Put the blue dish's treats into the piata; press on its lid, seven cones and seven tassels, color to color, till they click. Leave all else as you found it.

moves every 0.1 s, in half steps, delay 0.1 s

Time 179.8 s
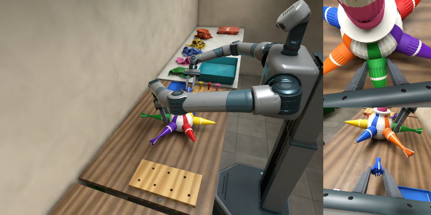C536 R545710594480557420403501525037e637645630 L501718515525597496487500401055e517633440

R460528455475484507500 L504498447500438500500
R475526456486490503500 L508498448500442500500
R486518463 L512498453502448499500
R494510472498498501500 L510498464502460499500
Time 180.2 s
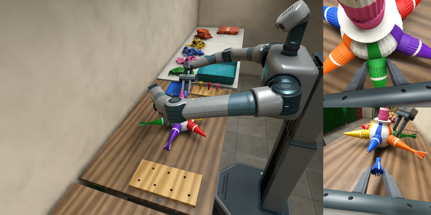C536 R539715587485547413402500518037e627653624 L502718507525597505522500402055e514632425

R497504482 L510498475502472499500
L508498486
R500498494
hold
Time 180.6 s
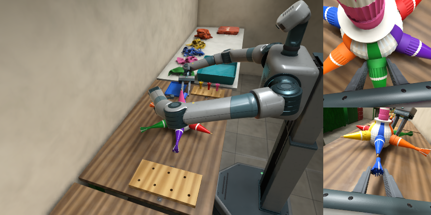C536 R538716585485547413401500517037e626654623 L502718504524597508533500406055e514632420

L504498499500498500500
hold
R501496497500500500506
hold
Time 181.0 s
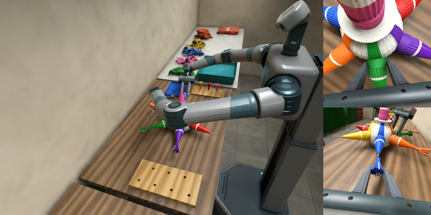C536 R538716585485547413401500517037e626654623 L503718504524597509534500406055e514632419

R503498497
R505500492501502502500
R505500485
R503500480
R499498475
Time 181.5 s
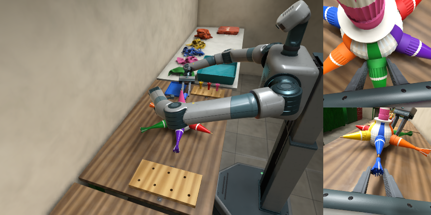C536 R539716584484547413402500518037e628654624 L503718504524597509534500406055e514632419

R498498471
R497496475
hold
hold
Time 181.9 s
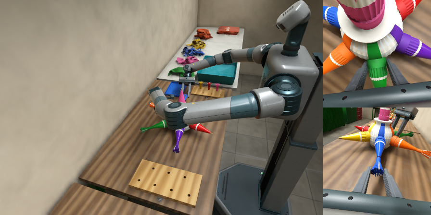C536 R538716580484547413402500518037e628654624 L503718504524597509534500406055e514632419

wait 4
R502498495
hold
hold
hold
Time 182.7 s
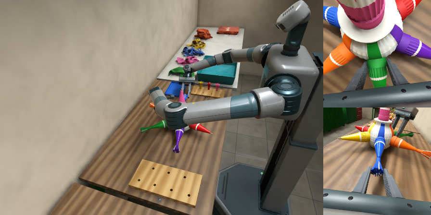C536 R538716579484547413402500518037e628654624 L503718504524597509534500406055e514632419

R501496491
R500496487502500499510
R500498487502500499507
R501498497
R507502525500500500500
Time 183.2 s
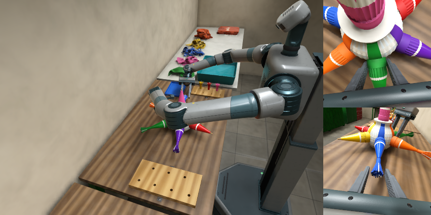C536 R538716578484548414402500518044e628654624 L503718504524597509534500406055e514632419

R516504548
R535504538
R551500511
R545498483
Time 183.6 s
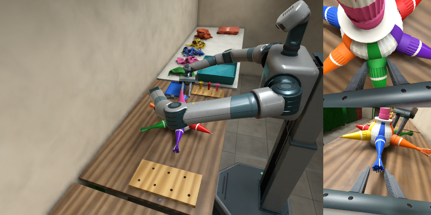C536 R540717584484547413402500518044e629654624 L503718504524597509534500406055e514632419

R526496471e515496507
R505498466e500496500
R498498465
R495496459
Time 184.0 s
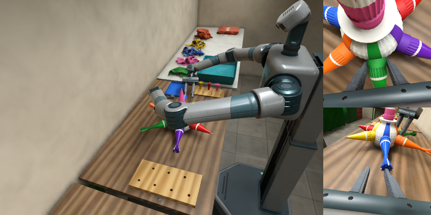C536 R545717581483548414402500519044e635652627 L503718504524597508533500406055e514632419

R495496453
R495496457
R497498469
R502498495
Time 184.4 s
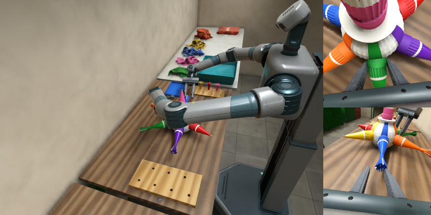C536 R544717578482548414402500520044e636652627 L502718502524597506531499405056e514632419

R506498517
R506498521 L507498512504492499500
hold
R503498509
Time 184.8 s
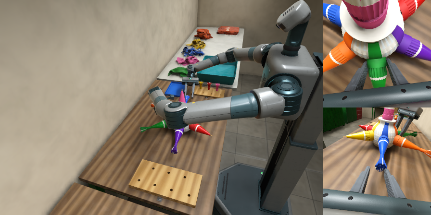C536 R545717580483548414402500519044e635653626 L503718503524597507533499406056e514632420

L502498506
hold
hold
hold
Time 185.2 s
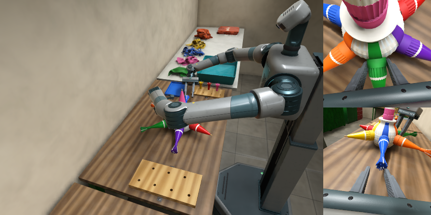C536 R545717581484547413402500518044e634653626 L503718503524597507533499406056e514632420

hold
hold
R502498499
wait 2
R509492518510500498500
R517484539522500496509
R533476567548500491500
R552476587574500485500
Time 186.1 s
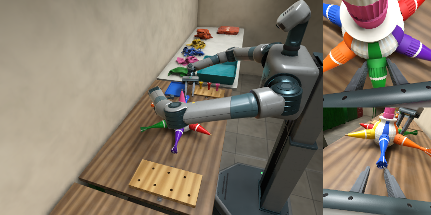C536 R547715585485554417402500518053e637648629 L503718503524597507533499406056e514632420

R566476597594500482500
R573476599602500481500
R576476600606500482500
R576472602608498481500
